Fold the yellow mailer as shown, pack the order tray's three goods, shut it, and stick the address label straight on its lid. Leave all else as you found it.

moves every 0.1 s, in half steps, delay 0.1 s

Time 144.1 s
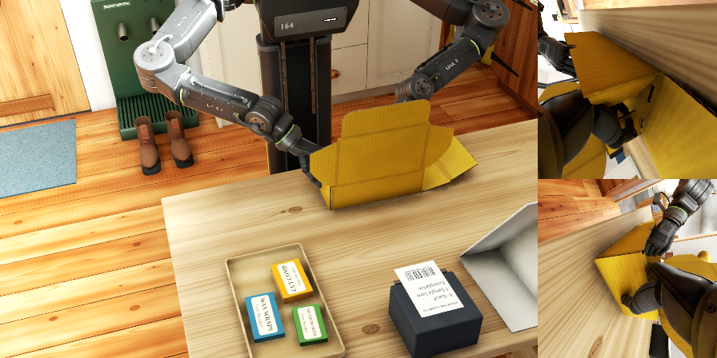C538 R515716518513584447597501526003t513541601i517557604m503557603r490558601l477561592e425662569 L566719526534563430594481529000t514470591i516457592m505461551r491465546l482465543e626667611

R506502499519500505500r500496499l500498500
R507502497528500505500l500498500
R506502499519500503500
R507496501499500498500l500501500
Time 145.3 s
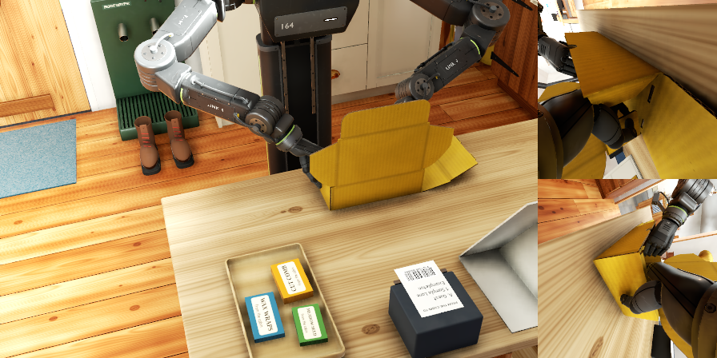C538 R515716518512586451597501526003t513540601i517557604m504557604r490557601l477560592e426660568 L566719526534563430594481529000t514470591i516457592m505462551r491465547l482465543e626667611

R508514494478500494500l500499500
R509520492470500491500m500492497
R509524492468500492500r501497499
R508524494476500495500t505530478m500494497r501497500l500501500
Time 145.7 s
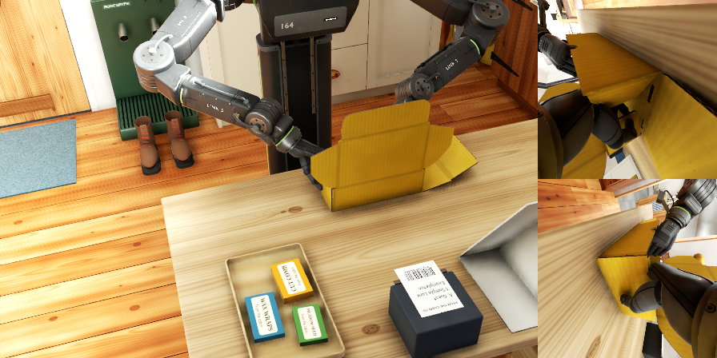C538 R516717517515578440597501526003t513540602i517556604m504556604r489557601l477559592e425663569 L566719526535563430594481529000t514470591i516457592m505461551r491464547l482465543e625667610

Rm500494498r500498500
Rr500499500
Rr500501500l500499500
R504522494492498497500
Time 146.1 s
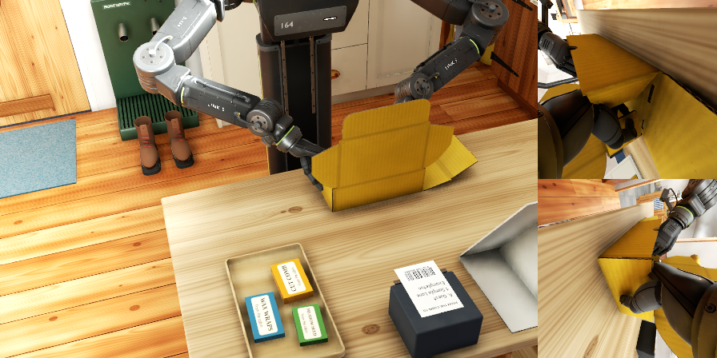C538 R516717517515577438597502525003t514539602i517555604m504556604r490557602l477560592e425664570 L566719526535563430594481529000t514470591i516457592m505461551r491464547l482465543e625667610

Rr500499500
Rt504528481i500488496m500495498r500498499l500501500
R506526493t502515492i500494499m500497499r500499500l500501500
R507532495t500501500i500499500m500499500l500499500
R507534495t500501500l500498500
Rl500496500
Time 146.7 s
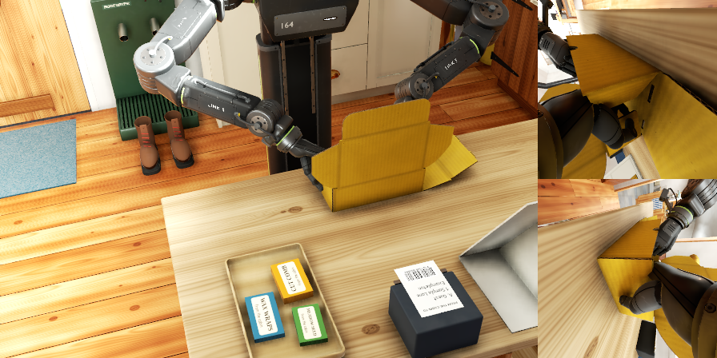C538 R517717517516576437597501525007t513536603i518555604m504556604r490557602l477559592e425664570 L566719526535563430594481529000t514470591i516457592m505461551r491464547l482465543e625668610

Rm500499500r500499500
Ri500498500m500498500r500497500
Rt501508497i500497500m500497500r500496500l500499500
Rt502509497i500496500m500496500
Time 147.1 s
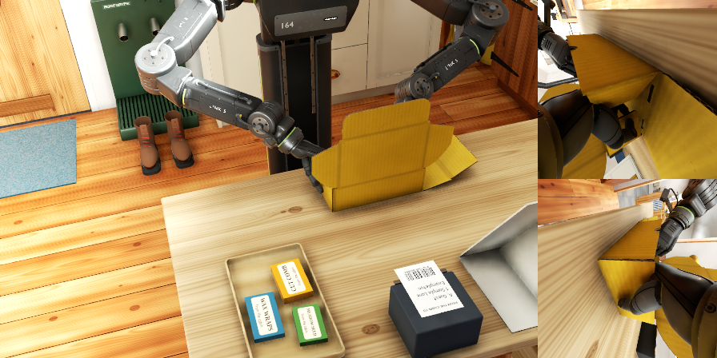C538 R518718517516576438597500525008t513533604i517553604m504554604r490555602l477556592e425664570 L566719526535563430594481530000t514470591i516457592m505461551r491464546l482465543e625668610

Rt502511496i500496500
Rt502512496
Rt502513495i500496499m500498499
Rt503514494m500497499
Rt503515493i499496498 Lt501486491i503511491
Rt503516493i499495498 Lt500496498i501504498
Rt503518493m500497499 Lt500501500i500499500m500500501
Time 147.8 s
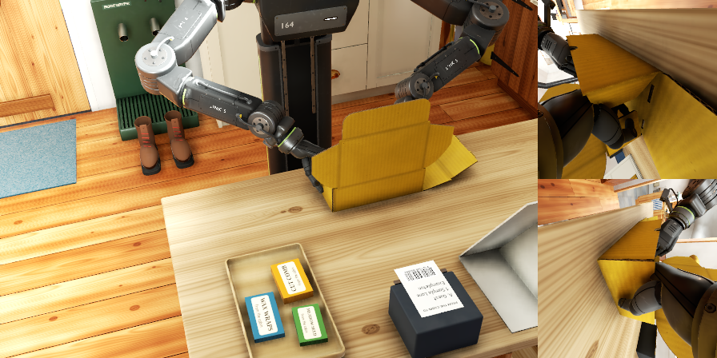C538 R518718517516576438597500525005t513534604i517551604m503552604r490553602l477555592e425665570 L566719526535563430594481529000t514470591i516457592m505461551r491464546l482465543e625668610

Rt503519492 Lt500502500
Rt504520492i500494498m500496499 Lt500502500i499498500
Rt504520491 Lt500503500i499497500
Rt504521490i500493498 Lt500506501i499491500m500500502r500500501l500500501
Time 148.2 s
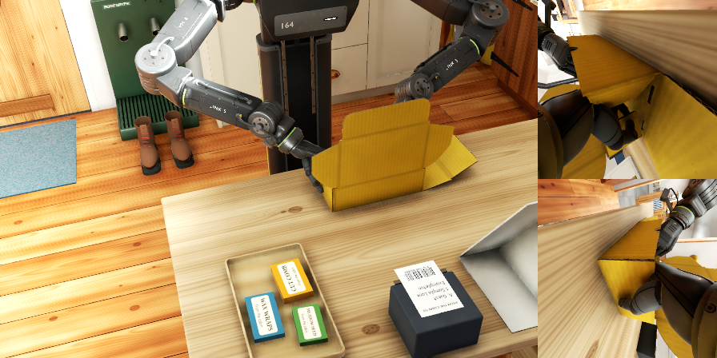C538 R518718517516577438597501525004t513534604i517551604m503552605r490553602l477555592e425665570 L566719526534563431594481529002t514473591i515455593m505461552r491464547l482465543e625667610

Rt504522489m500495498 Lt500512499i499487499m500502506r500502505l501502502
Rt504523489i500492498 Lt500513499i499489499m500502509r500501504l501502504
Rt505524488i500492497 Lt499511499m500501507r500502507l500501503
Rt505525488i500491497 Lt500506499m500500510r500501506l500500502
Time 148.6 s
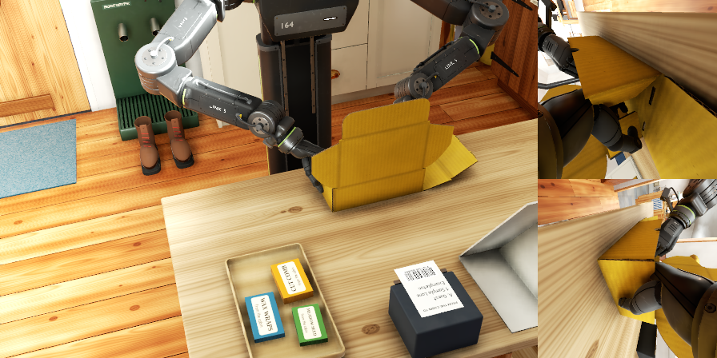C538 R518718517516577438597501525004t513535604i517551604m503552605r490553602l477555592e425665569 L565718526534563430594481529022t514487590i514442592m506463557r491466550l482467546e625668610

Rt505526487m501494498 Lm499499510r500500506l500500501
Rt505526486i500491496m501494497 Lt501500499m499500509r500499506l501500501
Rt505527486i500490496 Lt501499499m499499508r501500505l500500501
Rm500493497 Lt501498499m500499506r501500505l500500501
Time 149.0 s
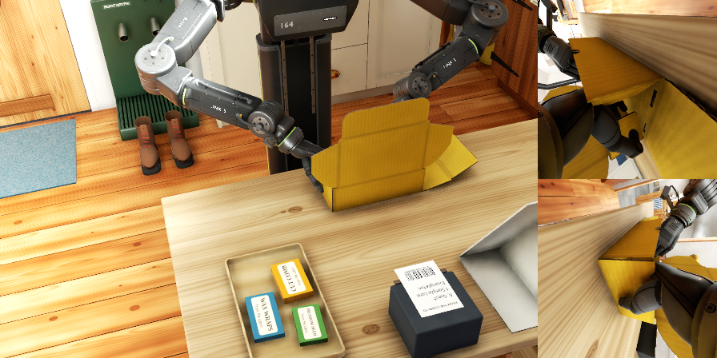C538 R517717517515576437597501525004t513535604i518551604m504552604r490553602l477555592e425665569 L565718527534563430594481529023t514487590i514441592m505464564r492466554l482467548e625668610

Rt505527485i500489496m500493497 Lr500501505l500500501
Rt505528485r500499499 Lt501498500l501500502
Lt501498500
Rt505528484i499488495m500492496 Lt501498500m500500503
hold
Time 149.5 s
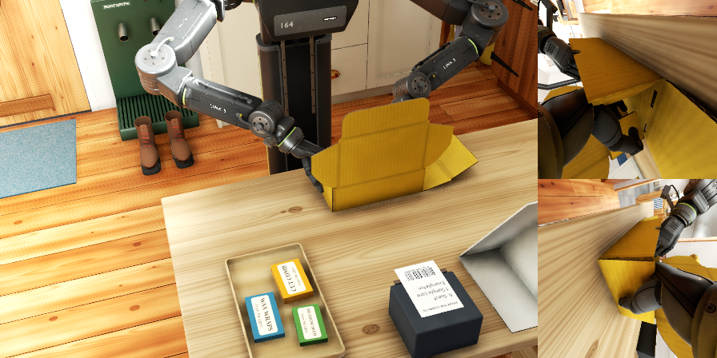C538 R518718517515576437597501524004t513535604i518551604m503552604r490553601l477555592e426665569 L565718527534562429594481529019t515484590i514441592m505463565r492466556l482467550e625668610

Ri499487495r500498500 Lt500499500m500500502
Rm501492496
Ri499486494m501491496 Lm500500501
Lt499499501
Lm500500501r501501503
Ri499485494 Lm500501500
Rt505529484m500490496 L509506492
L512482493m500501500
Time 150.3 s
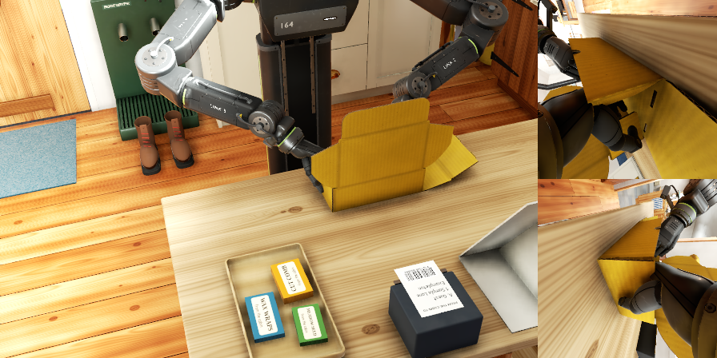C538 R518717517515576437597501525003t513535604i518551604m504552604r490553602l477555592e426665569 L565718527534562430594481529018t514483591i514441592m505464564r492467555l482467550e625668610

R499526494i499484493 L513454495t500501500e513466499
R502524495492500501500t505529483 L512428497502498504500m500500499r499500503e516450497
R507522495 L512418502505496507500r499499499
R508518494492502501500m500490495 L521430508511490515500t500499500m500499499r499499498
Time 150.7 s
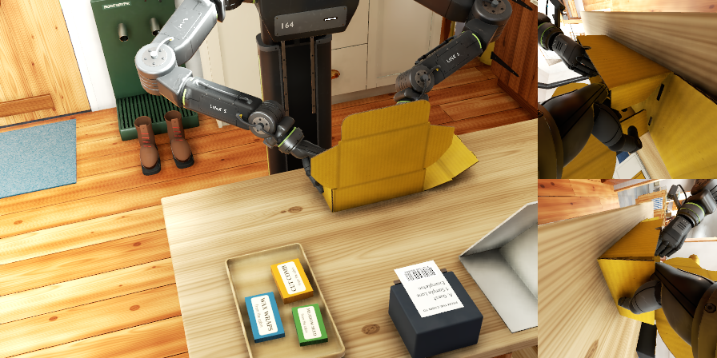C538 R518718517515576437597501524003t513534604i519550604m504551604r490552602l477555592e426665570 L566710527534563430594482529018t514483591i514441592m505464563r492467558l483467550e628661611

R510516493492504501500i498484493 L535448516517484525500t500497500r500499497
L543466519520480533500r500500499
Ri498484492 L548474521522476536500r500500499
Rt505530482r500499500 L548480521522476536500
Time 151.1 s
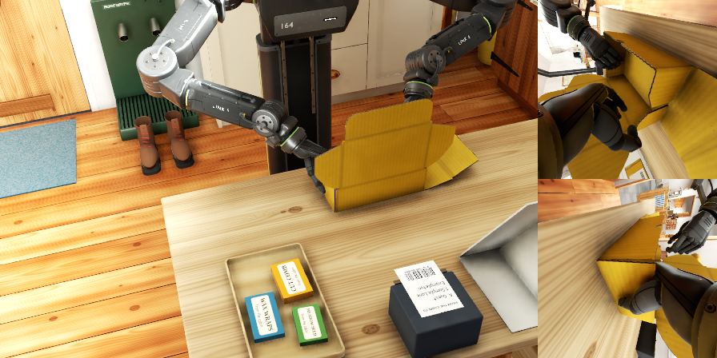C538 R519718517513576436597502523003t513534604i517550604m503551604r490552602l477555592e426666569 L571702529531572438593490535017t514481591i514441592m505463563r492466556l482467550e631657614

R499514498494500501500 L548482521524476535500
Ri503484493 L548482521524476535500
L548482521525476537500
L548484521525476537500
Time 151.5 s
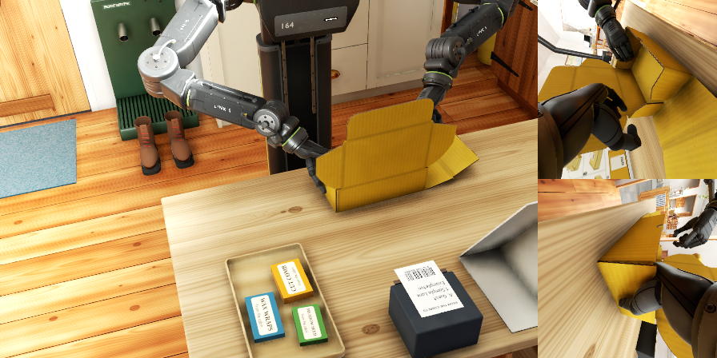C538 R519718517513576436597503523003t512534604i513550603m503551604r490552602l477555592e427666569 L580699534521586454587505549016t514480591i514441592m505463563r492466556l482467550e637653623

Ri503483493r501500500 L543486519521478534500
Rt507531482 L530490513514484522500
hold
Ri503483492r499500500
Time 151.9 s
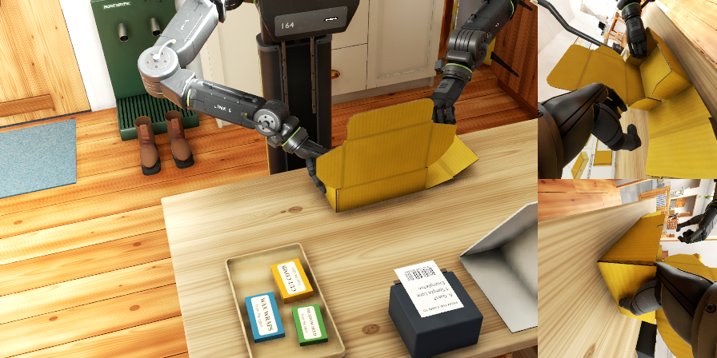C538 R519718517513576436597503523003t512534604i514550603m503551604r490552602l477555592e427666569 L586697537510594466579514560016t514480591i514441592m505463563r492466556l482467550e639651628

Rt507531481m502490495
hold
hold
Rt507531481
